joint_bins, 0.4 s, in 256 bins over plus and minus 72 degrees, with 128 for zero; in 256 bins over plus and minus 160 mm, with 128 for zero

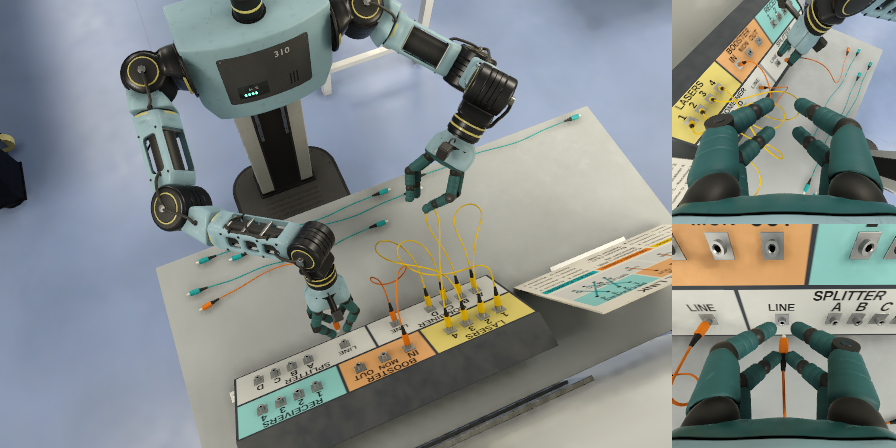R joints 68 11 -57 72 38 -90 136, 644 -58 127, 47 -1 -88, 0 -100 1, 14, tips 19 -15 131, 19 15 131, -19 9 129, -19 -11 130. L joints 60 46 -25 104 89 -91 75, 525 170 299, 35 -62 -70, -87 -50 0, 20, tips 19 18 131, 19 -18 131, -19 -18 131, -19 18 131. Torso joints 639. Base. Camera 825 -102 1075, -37 12 -92, 38 93 -3

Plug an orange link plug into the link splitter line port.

128 125 128 118 128 134 124 31 128 128 128 128 128 128 128 128 128 128 128 128 128 128 128 128 128 128 128 44 128 128 128 128 128 128 128 128 128 128 128 128 128 128 128 128
